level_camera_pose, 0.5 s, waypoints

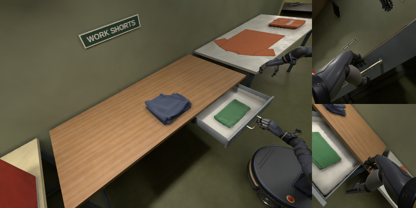R 758 751 971, -7 100 5, -83 -9 55, 60, tips 15 9 125, 21 85 126, 4 85 125, -12 85 122, -28 87 109. L 626 961 658, -49 58 65, 34 82 -46, 40, tips 15 -20 124, 21 -74 125, 4 -74 125, -12 -75 121, -27 -78 109. Base. Camera 1013, -11 69 71, 99 16 0
R690688493493600505417491555060t500500500i500500500m500500500r500500500l500500500 L657740415451558565534582454040t500500500i500500500m500500500r500500500l500500500 B500500500

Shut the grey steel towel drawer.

Rl501500500 L654743418451558565535582454040m500500501
